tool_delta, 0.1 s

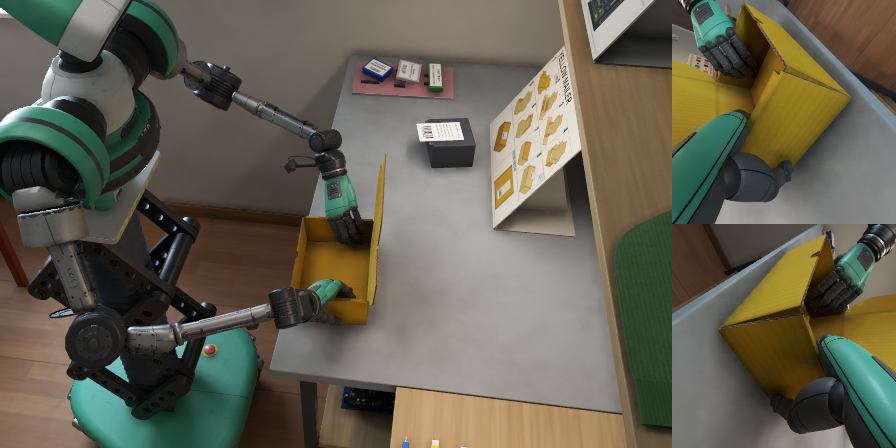R -4 1178 934, 53 85 2, 6 -6 100, 4, tips 17 43 122, 20 61 125, 4 62 126, -13 62 122, -27 62 110. L 23 1179 1190, 41 91 -6, 11 1 99, 4, tips 16 -53 120, 21 -72 125, 4 -72 125, -13 -72 121, -28 -72 109. Base. Camera 2000, -1 70 72, 100 1 0

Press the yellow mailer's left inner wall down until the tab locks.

R501493504502496500496t501517492i500487495m501491497r501495499l500495499 L502505502496483499496t502490495i500513497m500508498r500504499l500502500 B500500500
